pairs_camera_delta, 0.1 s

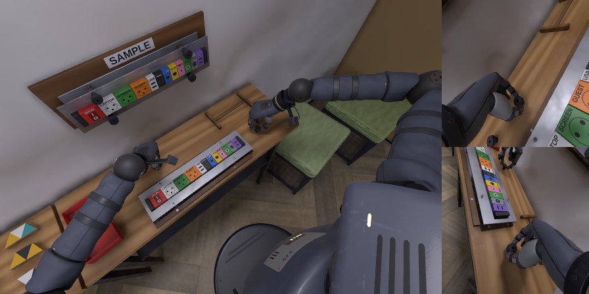R 142 -76 801, 2 48 87, -99 -10 7, 10, tips 15 27 124, 16 61 125, 7 43 73, -10 40 65, -22 39 59. L -225 55 733, 2 49 87, 15 86 -48, 11, tips 15 -28 124, 15 -63 126, 7 -44 74, -10 -40 65, -21 -39 59. Base. Camera 711, -2 -48 -88

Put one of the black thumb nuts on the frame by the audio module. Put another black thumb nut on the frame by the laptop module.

R: position x=-6 y=-16 z=-33 rotation rx=-0.1 ry=-1.3 rz=-2.4 grip=-10 thumb thumb_x=+1 thumb_y=+13 thumb_z=-3 index index_x=+2 index_y=-11 index_z=-3 middle middle_x=+0 middle_y=+0 middle_z=-3 ring ring_x=+0 ring_y=+0 ring_z=-3 little little_x=+1 little_y=+1 little_z=-3 | L: position x=+3 y=-8 z=-39 rotation rx=+0.1 ry=+1.6 rz=+2.8 grip=-11 thumb thumb_x=+1 thumb_y=-13 thumb_z=-3 index index_x=+2 index_y=+12 index_z=-4 middle middle_x=+0 middle_y=+0 middle_z=-2 ring ring_x=+0 ring_y=+0 ring_z=-2 little little_x=+0 little_y=+0 little_z=-2 | base forward=+0 left=+0 turn_left=+0.0
